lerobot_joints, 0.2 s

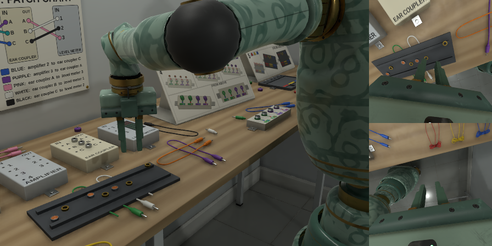R joints 125 100 -104 134 138 -124 63, 308 -414 193, 1 1 -100, 26 -97 -1, 25. L joints 105 112 -107 124 112 -98 17, 271 506 91, -1 0 -100, -43 -90 1, 22. Torso joints 287. Base. Camera -367 832 405, 76 -55 -35, -59 -81 0
{"right_j1.pos": 124.6, "right_j2.pos": 100.4, "right_j3.pos": -104.5, "right_j4.pos": 134.0, "right_j5.pos": 137.5, "right_j6.pos": -123.8, "right_j7.pos": 62.8, "right_grip.pos": 22, "left_j1.pos": 104.9, "left_j2.pos": 111.7, "left_j3.pos": -107.3, "left_j4.pos": 123.6, "left_j5.pos": 111.8, "left_j6.pos": -97.9, "left_j7.pos": 17.1, "left_grip.pos": 20, "t1.pos": 287.0, "forward.pos": 0.0, "left.pos": 0.0, "turn_left.pos": 0.0}

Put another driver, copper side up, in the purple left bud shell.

{"right_j1.pos": 124.6, "right_j2.pos": 100.3, "right_j3.pos": -104.4, "right_j4.pos": 134.0, "right_j5.pos": 137.7, "right_j6.pos": -123.9, "right_j7.pos": 62.9, "right_grip.pos": 22, "left_j1.pos": 106.5, "left_j2.pos": 114.0, "left_j3.pos": -110.9, "left_j4.pos": 117.1, "left_j5.pos": 108.9, "left_j6.pos": -94.8, "left_j7.pos": 4.6, "left_grip.pos": 20, "t1.pos": 286.5, "forward.pos": 0.0, "left.pos": 0.1, "turn_left.pos": 0.0}
